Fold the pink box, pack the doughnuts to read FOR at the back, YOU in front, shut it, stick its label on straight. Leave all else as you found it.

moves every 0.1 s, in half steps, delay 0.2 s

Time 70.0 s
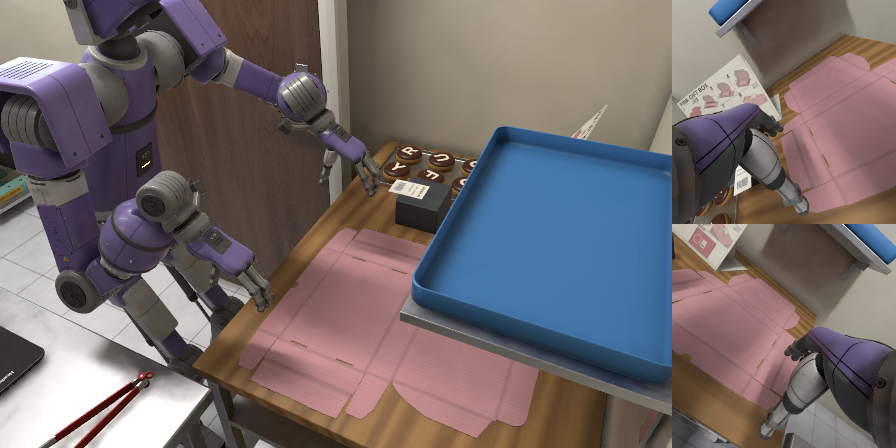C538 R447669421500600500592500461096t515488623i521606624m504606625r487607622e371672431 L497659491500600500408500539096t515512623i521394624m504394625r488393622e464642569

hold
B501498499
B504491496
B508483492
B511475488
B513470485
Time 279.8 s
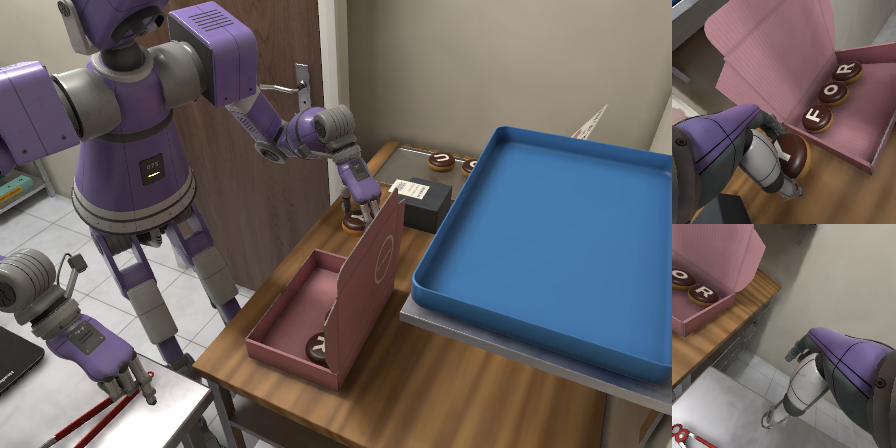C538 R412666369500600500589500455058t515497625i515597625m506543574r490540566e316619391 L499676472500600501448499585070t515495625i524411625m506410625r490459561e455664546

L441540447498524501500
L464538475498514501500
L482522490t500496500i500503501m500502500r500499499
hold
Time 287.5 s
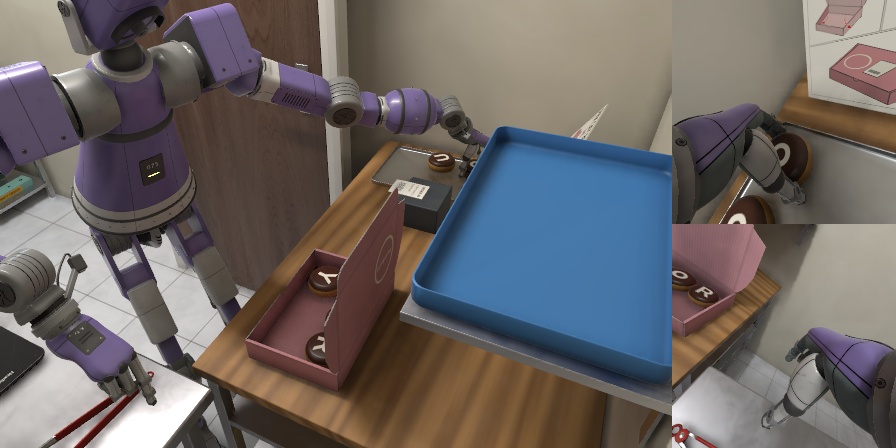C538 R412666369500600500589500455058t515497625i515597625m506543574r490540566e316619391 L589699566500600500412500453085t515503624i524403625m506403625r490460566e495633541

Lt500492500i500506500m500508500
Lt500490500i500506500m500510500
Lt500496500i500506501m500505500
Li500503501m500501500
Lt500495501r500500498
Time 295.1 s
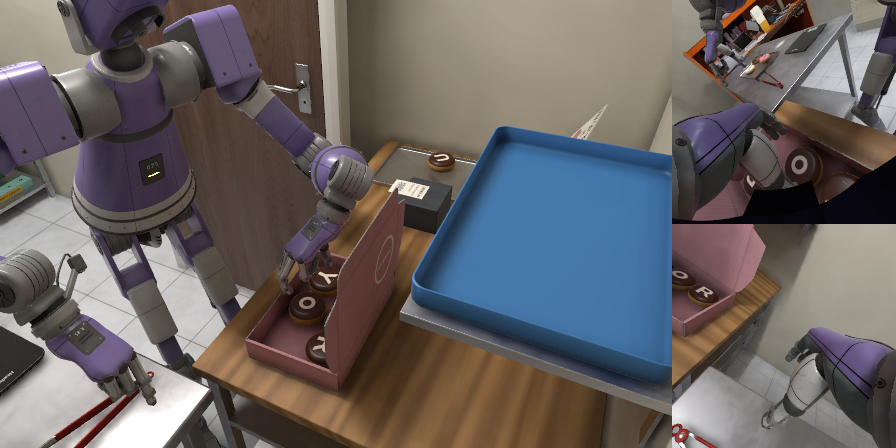C538 R412666369500600500589500455058t515497625i515597625m506543574r490540566e316619391 L480676445500600500572500570085t515503624i524404625m507404625r490460566e479658523

L558498591502434499500
L557502589502436499500e455496594
L558502591500436500500e446498583
L558502591500438500500e440500570
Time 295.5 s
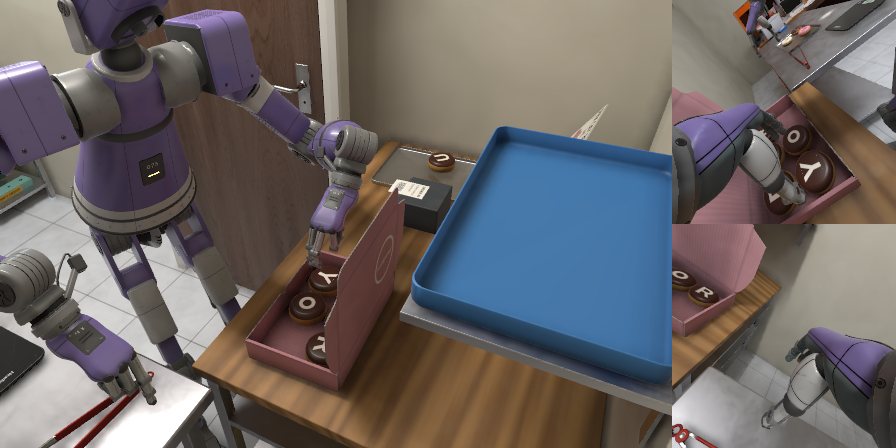C538 R412666369500600500589500455058t515497625i515597625m506543574r490540566e316619391 L490675461500600500538500593085t515503624i524404625m507404625r490460566e472657544

L560500593502436499500e440500558
L558500591502436499500e440502544
L558502591500436500500e443504533
L560502593500434500500e447506521
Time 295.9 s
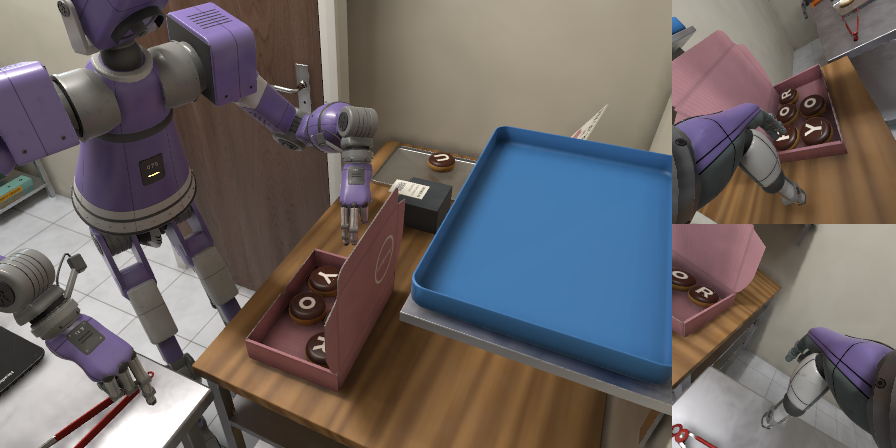C538 R412666369500600500589500455058t515497625i515597625m506543574r490540566e316619391 L502675480500600500493500600085t515503624i524404625m507404625r490460566e460657557

L558502591502436499500e455508511
L557502589502436499500
L557502589501436502500
L561502591501434502500
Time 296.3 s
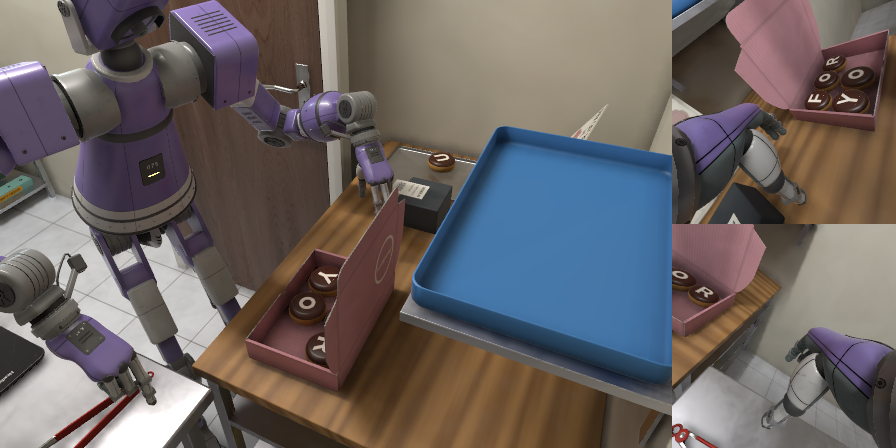C538 R412666369500600500589500455058t515497625i515597625m506543574r490540566e316619391 L514675499500600499449501586085t515503624i524404625m507404625r490460566e450658561

L561502591502436499500
L558502591502436499500
L557502589500436500500
L558502591500434500500e516508481
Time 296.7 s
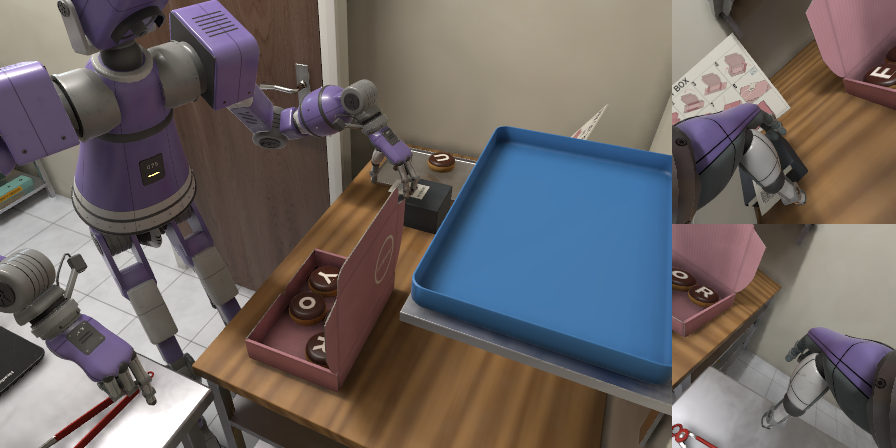C538 R412666369500600500589500455058t515497625i515597625m506543574r490540566e316619391 L528675520500600500413501549085t515503624i524404625m507404625r490460566e447659560

L560504590501436502500e524508478
L560504590503434501500
L559502588502436499500
L559502588500436500500
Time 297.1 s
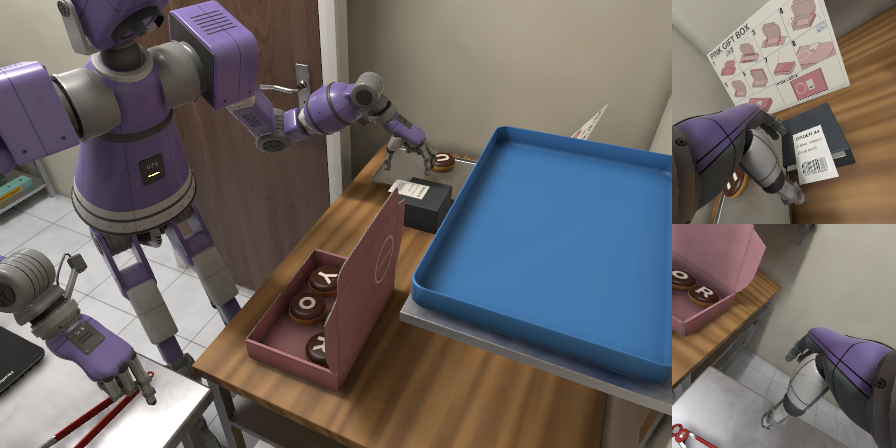C538 R412666369500600500589500455058t515497625i515597625m506543574r490540566e316619391 L539675537500600499400500510085t515503624i524404625m507404625r490460566e452660557

L559502588500436500500
L559502588503436501500
L558504586503436501500
L560508585503436501500
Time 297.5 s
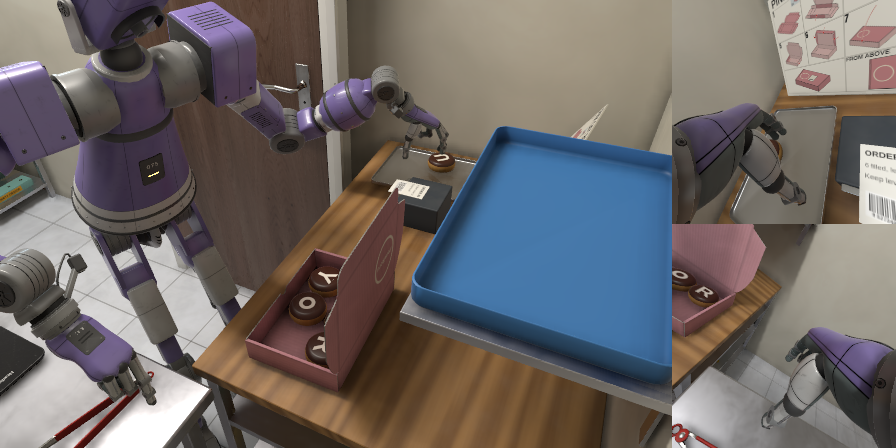C538 R412666369500600500589500455058t515497625i515597625m506543574r490540566e316619391 L551675556500600499407500464085t515503624i524404625m507404625r490460566e462657554

L553524575500442500500
L542546561500454500500
L528550541502470499500
L513532518
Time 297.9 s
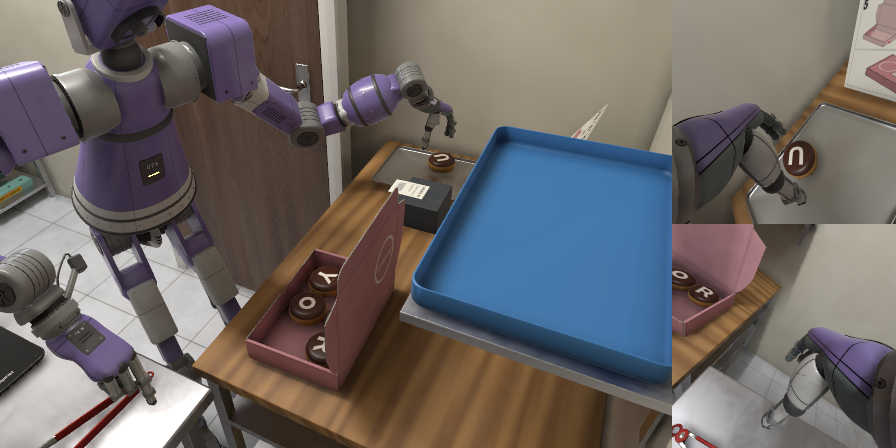C538 R412666369500600500589500455058t515497625i515597625m506543574r490540566e316619391 L563678573500600499431499428085t515503624i524404625m507403625r490460566e474651551

hold
hold
L501500497501500502500
hold
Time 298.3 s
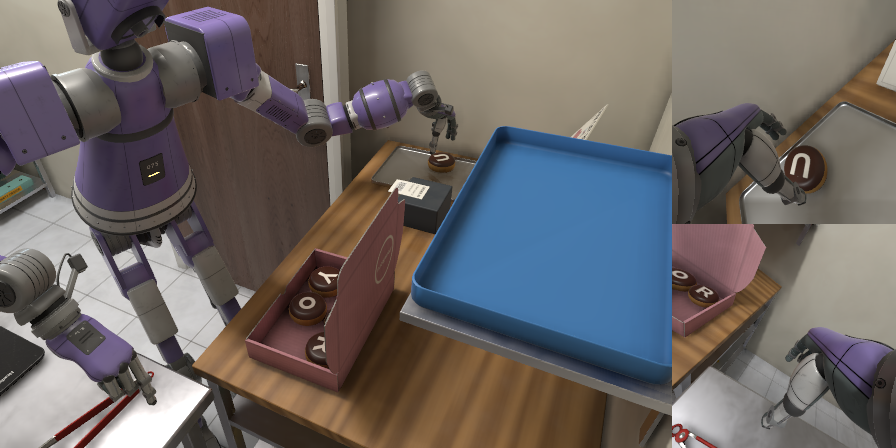C538 R412666369500600500589500455058t515497625i515597625m506543574r490540566e316619391 L565683577501600500437500422085t515503624i524404625m507403625r490460566e476651550

hold
L502524499
L506548499
L506560499
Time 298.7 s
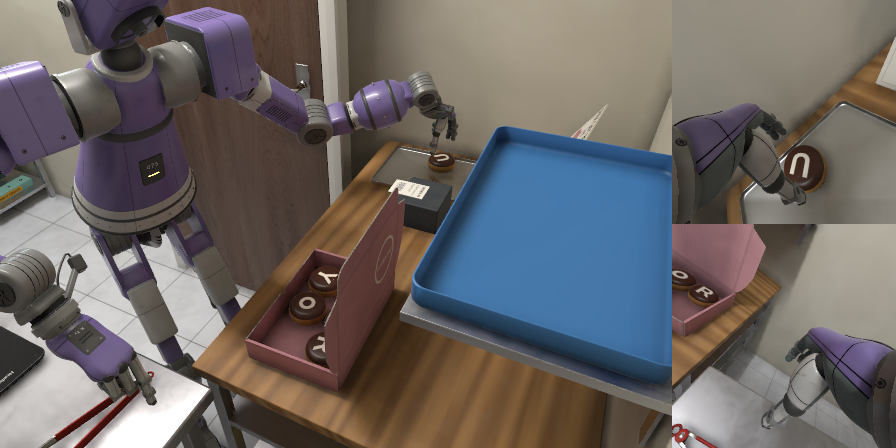C538 R412666369500600500589500455058t515497625i515597625m506543574r490540566e316619391 L565684577500600500438500422085t515503624i524404625m507403625r490460566e476651549

L507554500
L504546500
L502534499
L500520500
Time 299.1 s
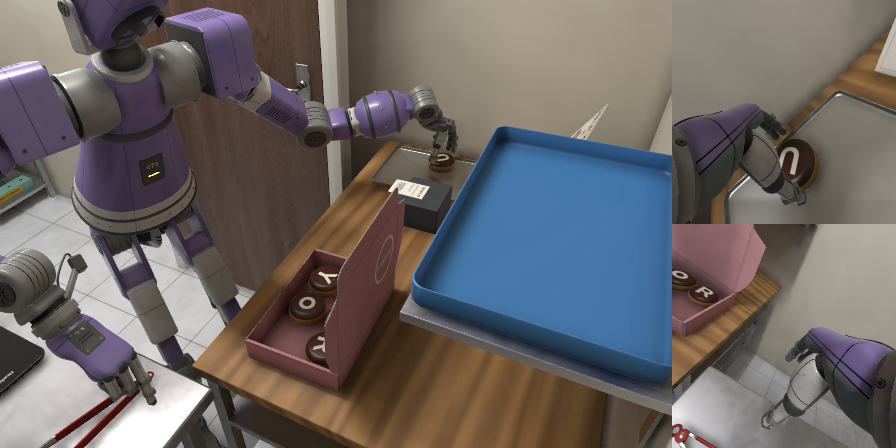C538 R412666369500600500589500455058t515497625i515597625m506543574r490540566e316619391 L567695577500600500437500422085t515503624i524404625m507403625r490460566e476652547

hold
hold
hold
Lm500499500
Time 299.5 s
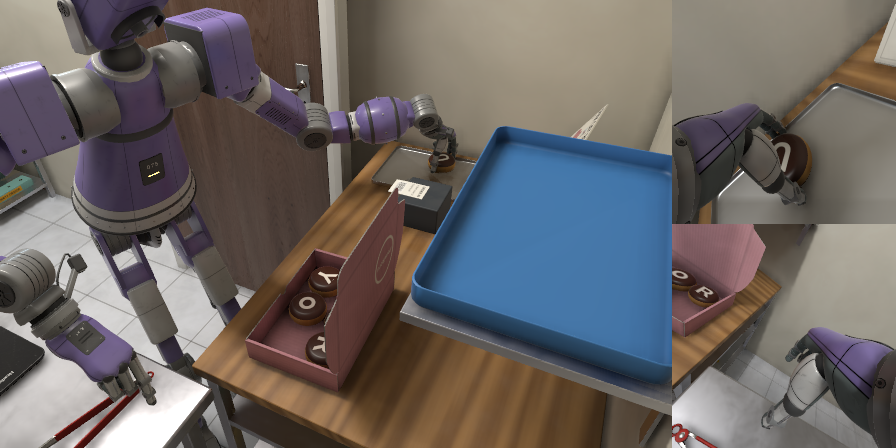C538 R412666369500600500589500455058t515497625i515597625m506543574r490540566e316619391 L567699577500600500438500422084t515503624i524404625m507404625r490460566e476652547

hold
Lm499498500
hold
hold
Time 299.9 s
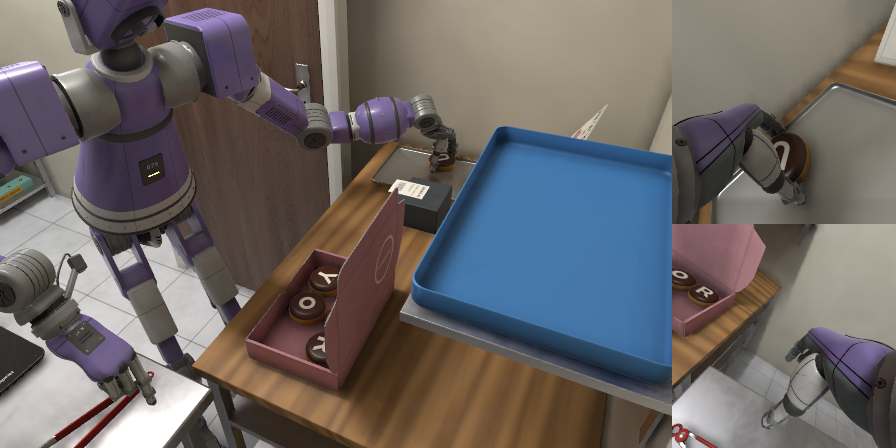C538 R412666369500600500589500455058t515497625i515597625m506543574r490540566e316619391 L567699577500600500438500422085t515503624i524404625m507404625r490460566e476652547

Lt500498500i500502500m500502501
L500500500t500492500i500508500m500508500
Lt500490500i500505500m500510500
Lt500496500i500505500m500505500
Li500501500m501500500
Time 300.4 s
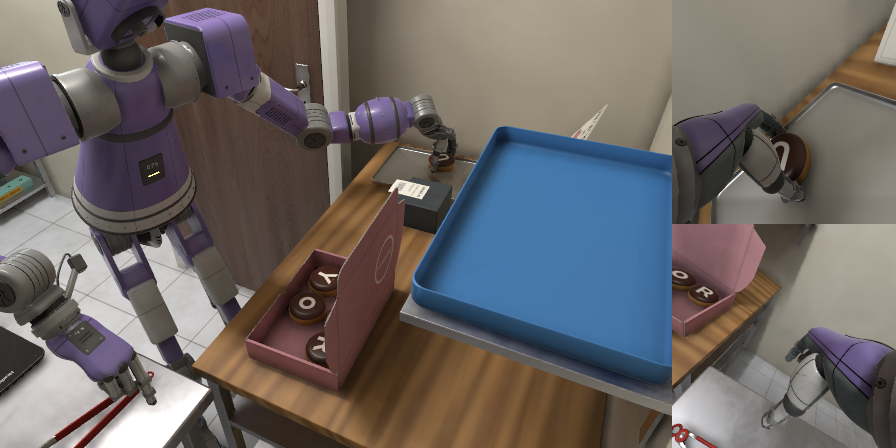C538 R412666369500600500589500455058t515497625i515597625m506543574r490540566e316619391 L567699577500600500438500422075t515499624i524409625m506408625r490460566e476652547

Lt500495501i500502501m500501500r500500497
L500496500
L500472500t500494500i500503500m500503500r500500497
L500444500m500504500r500500497
L500426500
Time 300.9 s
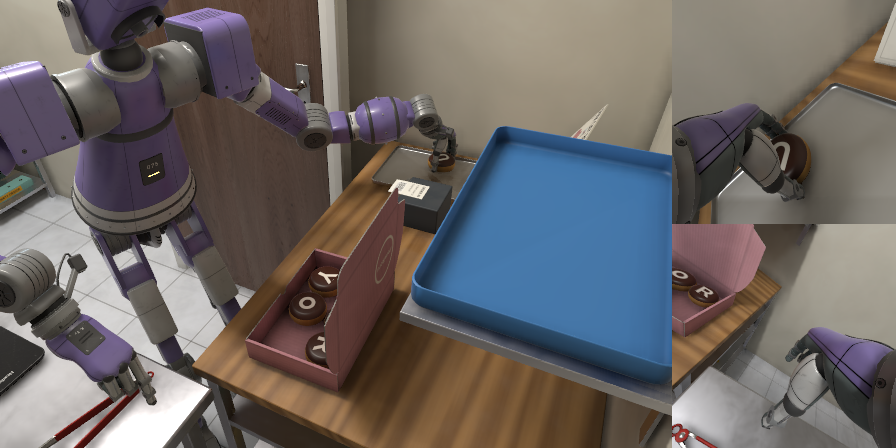C538 R412666369500600500589500455058t515497625i515597625m506543574r490540566e316619391 L567697577500600500437500422074t515498625i524409626m506408625r490460563e476652547

L498424497r500499498
L491430485500506500500
L481438469500516500500
L466456446498536501500e464518518
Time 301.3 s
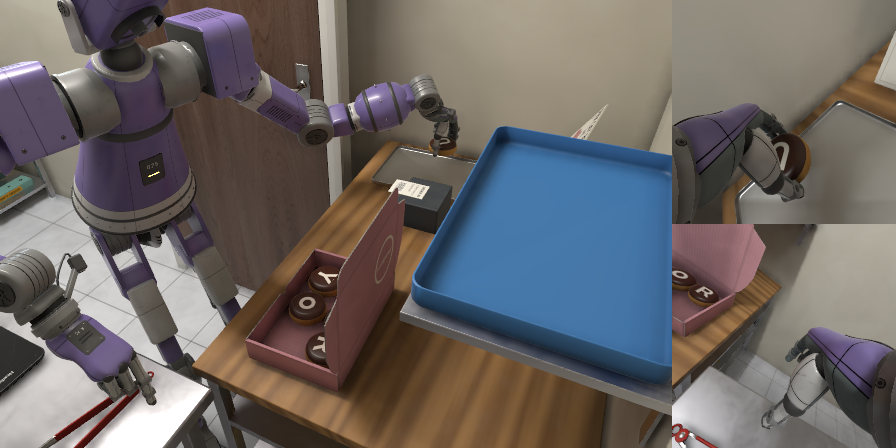C538 R412666369500600500589500455058t515497625i515597625m506543574r490540566e316619391 L566680575500600500435501424073t515497624i524410625m506409626r490459560e477650549

L454476425498554501500
L444492413499564503500
L437498402500568500500t500494500i500504500m500504499
L438500400500568500500
